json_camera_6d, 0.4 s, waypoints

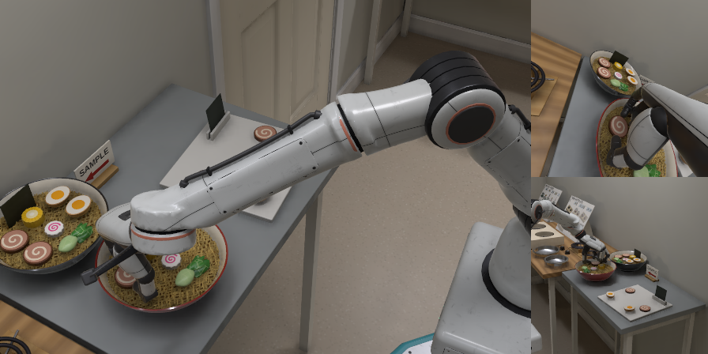R -233 173 1111, -1 71 71, -58 -58 58, 28, tips 23 32 156, 23 101 157, 9 63 94, -15 59 84, -31 58 76. Camera 955, -1 -72 -70
{"arm": {"position": [-0.233, 0.173, 1.111], "rotation": [-0.818, 0.403, -0.411, -0.576, -0.580, 0.577], "gripper": 0.028, "thumb": [0.023, 0.032, 0.156], "index": [0.023, 0.101, 0.157], "middle": [0.009, 0.063, 0.094], "ring": [-0.015, 0.059, 0.084], "little": [-0.031, 0.058, 0.076]}}

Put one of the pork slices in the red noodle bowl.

{"arm": {"position": [-0.233, 0.171, 1.109], "rotation": [-0.817, 0.403, -0.412, -0.576, -0.580, 0.577], "gripper": 0.030, "thumb": [0.022, 0.032, 0.157], "index": [0.023, 0.102, 0.159], "middle": [0.009, 0.063, 0.094], "ring": [-0.014, 0.058, 0.084], "little": [-0.030, 0.057, 0.077]}}
